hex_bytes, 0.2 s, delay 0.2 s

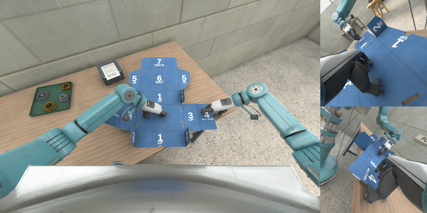R 247 584 287, -24 97 -1, -97 -24 -2, 31, tips 16 15 108, 16 77 108, 6 43 74. L -29 596 281, 0 100 1, -100 0 -2, 29, tips 16 -16 107, 16 -77 108, 6 -43 74. Base. Head 0 60. Camera 595, 0 87 50, 100 0 0

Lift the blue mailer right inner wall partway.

7FF89574A64181180DB67800800800800800800800800800800800800800800800AAA800800800800800800800800800800800800800800
